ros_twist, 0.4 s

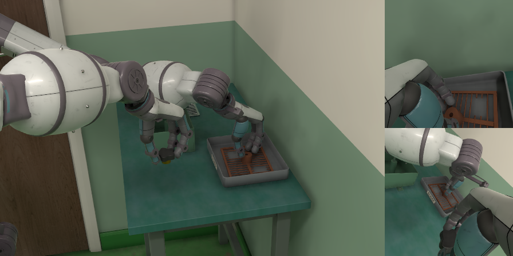R 632 -283 991, 0 0 -100, 84 55 0, 32, tips 21 30 154, 31 83 155, 6 83 155. L 889 -90 851, 0 -1 -100, -86 -51 0, 25, tips 21 -34 153, 30 -81 155, 6 -79 154. Base. Camera 553 -1256 1579, 13 87 -48, 98 -17 -4

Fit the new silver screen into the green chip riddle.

right_twist: {linear: {x: 0.000, y: 0.000, z: 0.000}, angular: {x: 0.00, y: 0.00, z: 0.00}}
right_gripper: {position: 0.018}
right_thumb: {thumb_x: 0.000, thumb_y: 0.000, thumb_z: 0.000}
right_index: {index_x: 0.000, index_y: 0.000, index_z: 0.000}
right_middle: {middle_x: 0.000, middle_y: 0.000, middle_z: 0.000}
left_twist: {linear: {x: -0.020, y: 0.056, z: 0.195}, angular: {x: 0.25, y: -0.36, z: 0.00}}
left_gripper: {position: 0.049}
left_thumb: {thumb_x: 0.000, thumb_y: 0.028, thumb_z: 0.003}
left_index: {index_x: 0.000, index_y: -0.029, index_z: 0.000}
left_middle: {middle_x: 0.000, middle_y: -0.035, middle_z: 0.001}
cmd_vel: {linear: {x: 0.000, y: 0.000}, angular: {z: 0.000}}
